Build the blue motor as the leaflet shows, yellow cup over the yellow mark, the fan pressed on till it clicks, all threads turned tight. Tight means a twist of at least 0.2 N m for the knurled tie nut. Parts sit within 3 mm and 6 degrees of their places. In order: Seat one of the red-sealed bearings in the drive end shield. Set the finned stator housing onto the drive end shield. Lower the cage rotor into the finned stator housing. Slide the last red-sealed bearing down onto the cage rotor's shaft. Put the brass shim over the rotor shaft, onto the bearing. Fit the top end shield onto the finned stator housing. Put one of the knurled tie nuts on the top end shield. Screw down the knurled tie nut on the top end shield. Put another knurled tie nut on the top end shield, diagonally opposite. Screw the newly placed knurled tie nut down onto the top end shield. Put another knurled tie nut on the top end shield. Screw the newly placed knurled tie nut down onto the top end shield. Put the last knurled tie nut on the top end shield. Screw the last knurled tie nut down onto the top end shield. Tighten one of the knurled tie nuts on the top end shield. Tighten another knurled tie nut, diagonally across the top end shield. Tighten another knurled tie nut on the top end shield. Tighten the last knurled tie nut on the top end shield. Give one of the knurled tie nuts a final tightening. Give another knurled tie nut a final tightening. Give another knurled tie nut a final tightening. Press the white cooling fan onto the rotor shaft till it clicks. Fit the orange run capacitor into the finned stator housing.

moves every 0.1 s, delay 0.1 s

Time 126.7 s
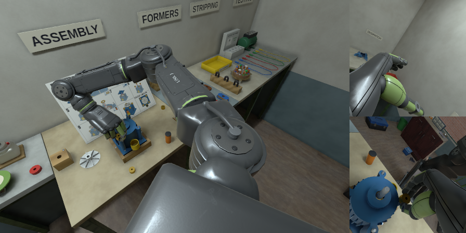C545 R445614339505600496591494460017t514532624i523564625m506564625r490543556l478542550e488551355 L373504197424516563565529570096t515512623i521394624m504394625r487393622l472396602e445524114 E435545

R502499500500525500500
R502500500500539500500e522501508 Le500500500
R503500500500549500500
R503499500500554501500
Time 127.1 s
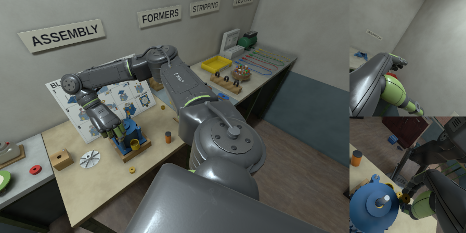C545 R445613339503600494565493424017t514532624i523564625m506564625r490543556l478542550e498552358 L373504197425517563565529570096t515512623i521394624m504394625r487393622l472396602e445524114 E435545

R502499500500555501500e550502510
R502499500499555500500
R502500499499555500500
R501500499500555500500
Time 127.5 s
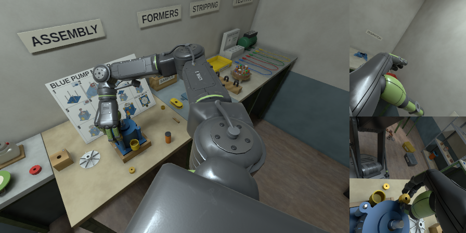C545 R445613339498600492499492400017t514532624i523564625m506564625r490543556l478542550e514553361 L373504197424516563565529570096t515512623i521394624m504394625r487393622l472396602e444524114 E435545

R501499499500554500500
R501500499500549501500
R501500499500542501500
R500500500500538500500
